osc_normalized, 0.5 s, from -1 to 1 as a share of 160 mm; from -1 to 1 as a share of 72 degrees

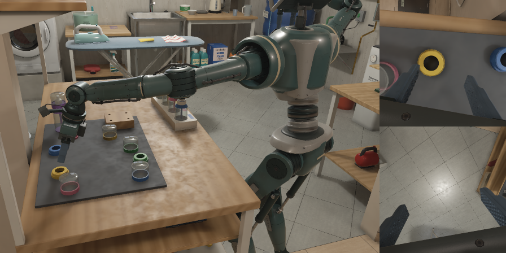R 346 -436 350, 0 0 -100, 0 100 0, 110. L 334 795 79, 19 26 -95, 82 -58 1, 69. Base. Camera -602 1170 639, 64 -63 -44, -69 -72 3

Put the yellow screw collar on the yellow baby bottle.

[0.000, 0.000, 0.000, 0.000, 0.000, 0.000, -1.00, -0.056, 0.123, -0.023, -0.001, -0.001, 0.004, -0.26, 0.000, 0.000, 0.000]
